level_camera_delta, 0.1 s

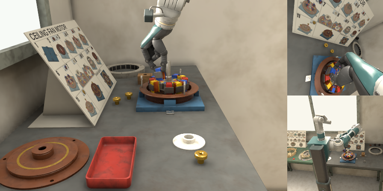R 41 205 807, 26 97 1, -76 20 62, 5, tips 16 32 124, 16 59 125, 7 45 63, -10 42 56, -22 42 51. Base. Camera 332, -1 34 94, 100 4 0

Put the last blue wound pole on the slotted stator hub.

R495510509500487500495t503527488i505474487m500500500r500500501l500500500 B500500500
